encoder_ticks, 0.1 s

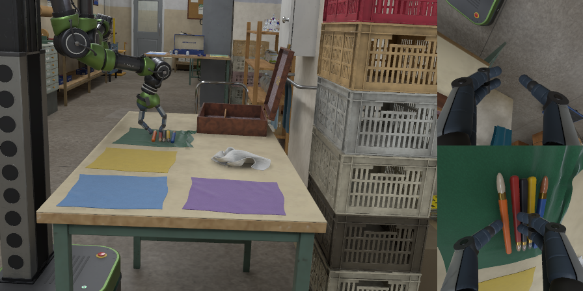R joints -35 6 75 11 -104 30, 405 7 882, 26 0 -97, 96 11 26, 23, tips 0 -21 145, 12 19 147, -12 19 147. L joints 92 -10 119 -14 -76 -149, 62 583 1047, 12 -3 -99, -52 85 -9, 30, tips 0 24 146, 12 -23 147, -12 -23 147. Torso joints 834. Base. Camera 666 -1804 1286, -1 97 -25, 100 2 5
1648,2115,2903,2171,870,2386,23,0,-21,145,12,19,147,-12,19,147,3091,1933,3401,1894,1181,355,30,0,24,146,12,-23,147,-12,-23,147,834,0,0,2048

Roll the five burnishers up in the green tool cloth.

1647,2112,2909,2168,867,2385,25,0,-22,146,12,21,147,-12,21,147,3091,1933,3401,1894,1181,355,30,0,24,146,12,-23,147,-12,-23,147,834,0,0,2048
